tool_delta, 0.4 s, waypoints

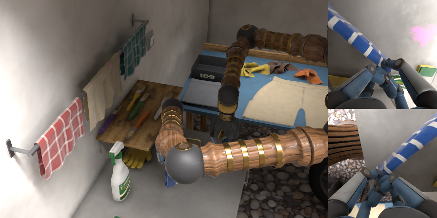R 234 1143 1263, 1 100 0, -39 0 92, 0, tips 0 -2 172, -27 0 110, 0 16 181, 15 0 140. L 22 1143 1174, 1 100 -1, 40 -1 -92, 0, tips 0 7 176, -27 0 110, -1 -13 180, 12 0 140. Base. Camera 2206, -1 59 81, 100 1 0

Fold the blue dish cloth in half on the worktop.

R501483503500500512500t500501499i501500503m500489494r506500490 L500492504501500512499t500494496i501500504m501507496r506500489 B500500500
